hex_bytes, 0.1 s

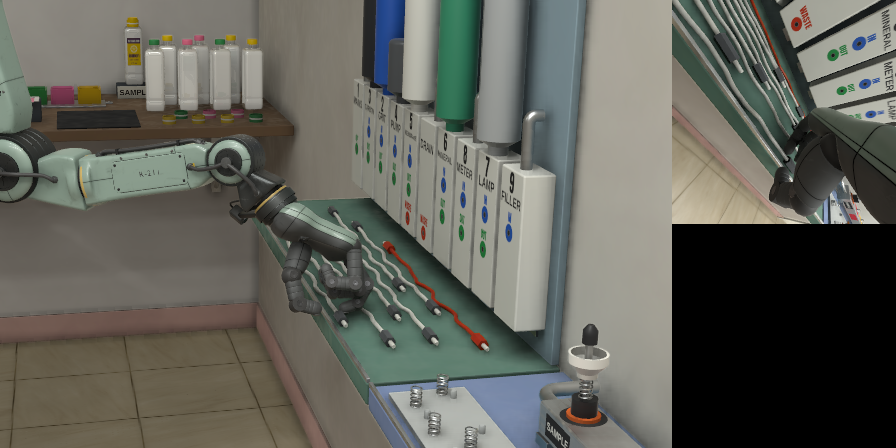R 4 547 1504, 10 88 -47, 98 0 22, 12, tips 22 34 129, 24 78 130, 8 52 90, -13 48 79. Camera 552, 0 26 96, 100 -2 0

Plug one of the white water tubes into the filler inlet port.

80980180F800800800EC67FD8338048007D9801800800800800800800
